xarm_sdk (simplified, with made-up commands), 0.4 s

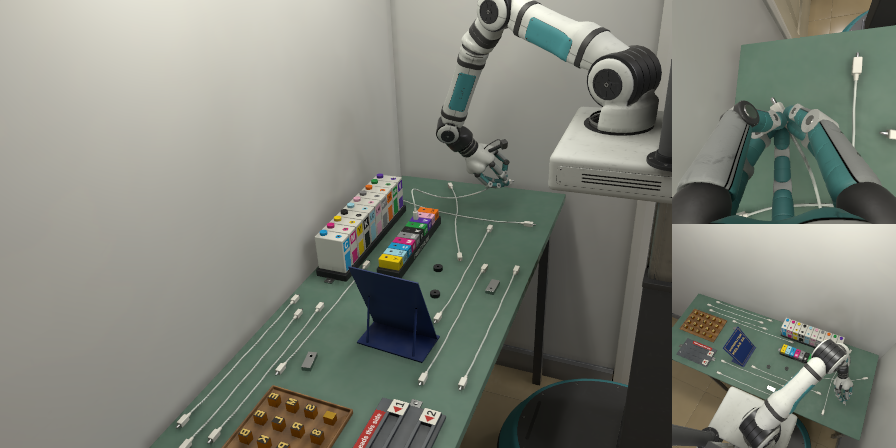R 404 -308 902, -54 -35 -76, 61 47 -65, 4, tips 0 -9 142, 12 -4 150, 9 7 144, -8 7 144, -11 -4 150. Base. Camera -80 1467 1775, 46 -75 -48, -87 -48 -10
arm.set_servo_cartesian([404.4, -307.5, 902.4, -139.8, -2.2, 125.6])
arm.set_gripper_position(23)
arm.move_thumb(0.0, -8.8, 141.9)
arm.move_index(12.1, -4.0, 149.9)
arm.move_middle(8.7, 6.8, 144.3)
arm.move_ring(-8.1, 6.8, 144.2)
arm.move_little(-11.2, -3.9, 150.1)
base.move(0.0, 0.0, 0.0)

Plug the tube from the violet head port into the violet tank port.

arm.set_servo_cartesian([417.3, -296.3, 921.0, -138.0, -7.5, 141.0])
arm.set_gripper_position(0)
arm.move_thumb(0.0, -4.9, 139.6)
arm.move_index(-14.8, 4.9, 131.7)
arm.move_middle(-2.7, -3.6, 135.0)
arm.move_ring(3.6, -4.2, 134.0)
arm.move_little(15.7, 5.0, 132.5)
